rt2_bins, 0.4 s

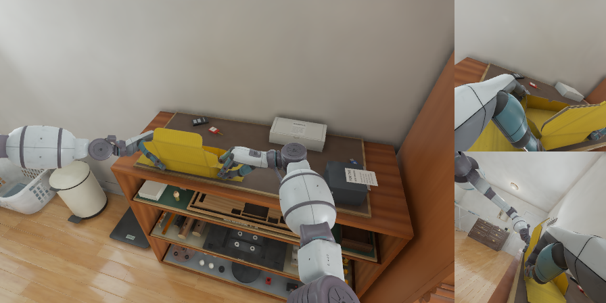R 764 -161 46, -16 69 -71, -3 71 70, 0, tips 20 47 153, 27 63 155, 9 54 88. L 817 76 41, 5 -88 -47, -100 -2 -6, 109, tips 21 16 150, 30 -117 157, 6 -109 156. Base. Camera 193 -401 715, 69 26 -68, 31 -95 -5

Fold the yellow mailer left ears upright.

0 133 128 128 128 128 128 254 128 128 128 128 128 128 128 128 126 128 128 128 128 128 128 55 128 128 128 128 128 128 128 128 128 128 128 128
